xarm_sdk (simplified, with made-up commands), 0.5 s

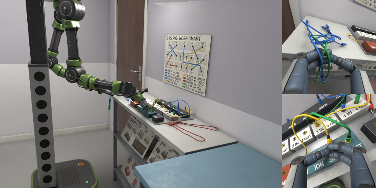R 520 -402 901, 69 -9 -72, -34 -92 -21, 0, tips 0 -5 129, 12 5 130, -12 3 130. L 427 39 890, 90 -17 -40, -10 -98 19, 0, tips 0 4 129, 12 -2 131, -12 -3 130. Base. Camera -108 -1627 1334, 41 88 -24, 91 -41 3
right.set_servo_cartesian([520.3, -401.9, 901.2, -163.9, -41.2, -30.9])
right.set_gripper_position(0)
right.move_thumb(0.0, -4.7, 129.0)
right.move_index(11.5, 5.3, 130.4)
right.move_middle(-11.5, 3.5, 130.3)
left.set_servo_cartesian([426.6, 38.5, 890.3, 154.9, -63.6, 17.1])
left.set_gripper_position(0)
left.move_thumb(0.0, 3.5, 129.0)
left.move_index(11.5, -2.2, 130.7)
left.move_middle(-11.5, -2.6, 130.5)
base.move(0.0, 0.0, 0.0)

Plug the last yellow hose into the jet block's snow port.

right.move_thumb(0.0, -3.3, 128.2)
right.move_index(11.5, 5.5, 130.2)
right.move_middle(-11.5, 2.5, 129.8)
left.set_servo_cartesian([426.6, 38.4, 890.3, 154.8, -63.5, 17.1])
left.move_thumb(0.0, -2.7, 124.9)
left.move_index(11.5, 3.3, 127.3)
left.move_middle(-11.5, 2.7, 127.9)
base.move(-0.1, 0.0, 0.0)
